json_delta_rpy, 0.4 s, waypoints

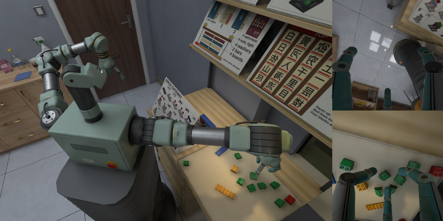R 151 -714 77, 2 -1 -100, -94 -35 -2, 56, tips 0 -36 146, 31 18 146, -31 18 146. L 483 180 337, 0 0 -100, 0 -100 0, 142, tips 0 82 147, 71 -41 147, -71 -41 147. Base. Camera -359 -390 944, 69 20 -70, 20 -98 -8

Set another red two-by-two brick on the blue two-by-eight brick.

{"right": {"position": {"x": -108.5, "y": -111.3, "z": -18.3}, "rotation": {"roll": 0.2, "pitch": 1.2, "yaw": 23.8}, "thumb": {"thumb_x": 0.0, "thumb_y": -0.6, "thumb_z": 0.0}, "index": {"index_x": 0.2, "index_y": 0.1, "index_z": -0.5}, "middle": {"middle_x": -0.2, "middle_y": 0.0, "middle_z": 0.0}}, "left": {"position": {"x": 0.0, "y": 0.1, "z": -0.1}}, "base": {"forward": 0.1, "left": 0.1, "turn_left": 0.0}}
